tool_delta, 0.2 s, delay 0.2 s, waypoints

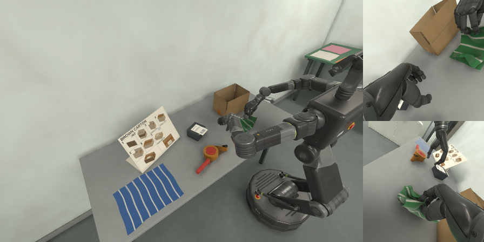R 487 983 1103, -10 99 -4, -90 -11 -43, 0, tips 15 46 121, 28 54 125, 4 56 125, -13 50 122, -28 52 109. L 258 943 949, -2 100 9, 18 9 -98, 44, tips 15 -18 124, 21 -77 125, 4 -76 125, -13 -77 121, -28 -79 109. Base. Camera 1876, -5 67 74, 100 8 0

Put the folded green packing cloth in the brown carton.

R500527463500499502501t504525486i491483492m500490495r500500500l500500500 L500501499500500499499t500499500i500501500m500500500r500500500l500500500 B500500500
